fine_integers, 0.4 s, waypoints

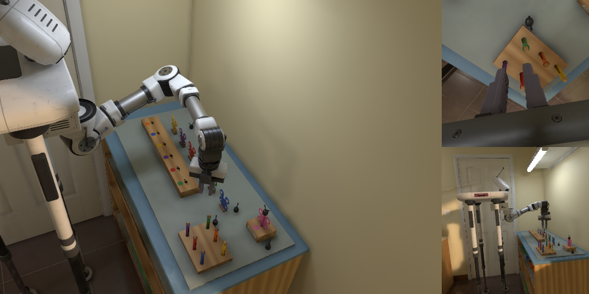R 564 -315 213, 0 0 -100, 78 -62 0, 20. Base. Camera 155 -1020 1117, 40 64 -66, 88 -46 9
56416,-31527,21301,28257,13678,-16,2026,0,0,0

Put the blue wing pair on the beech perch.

64253,-28163,16031,24420,19783,12,2026,2,2,0
